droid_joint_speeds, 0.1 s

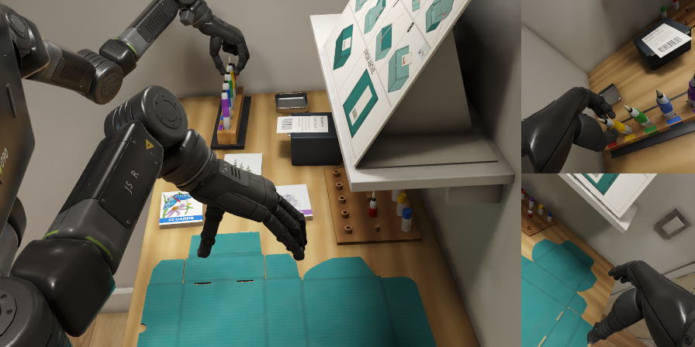R joints 89 60 -78 133 61 -87 72, 407 -199 262, 0 0 -100, 100 0 0, 96, tips 15 -12 123, 21 106 124, 4 106 125, -13 107 122, -28 104 102. L joints 27 46 36 65 45 -87 -44, 419 667 128, 0 0 -100, -100 3 0, 17, tips 15 -31 124, 24 -63 125, 6 -63 125, -10 -43 56, -22 -42 51. Torso joints 313. Base. Camera 384 -882 807, 5 84 -54, 99 -9 -5

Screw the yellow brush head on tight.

[0.00, 0.00, 0.00, 0.00, 0.00, 0.00, 0.00, 0.00, 0.000, 0.000, 0.000, 0.000, 0.000, 0.000, 0.000, 0.000, 0.000, 0.000, 0.000, 0.000, 0.000, 0.000, 0.000, -0.18, -0.37, 0.00, 0.74, -1.18, 0.16, 1.89, 0.75, 0.000, 0.000, 0.000, 0.000, 0.000, 0.000, 0.000, 0.000, 0.000, 0.000, 0.023, 0.014, 0.000, 0.000, 0.000, 0.000, 0.000, 0.000, 0.00]
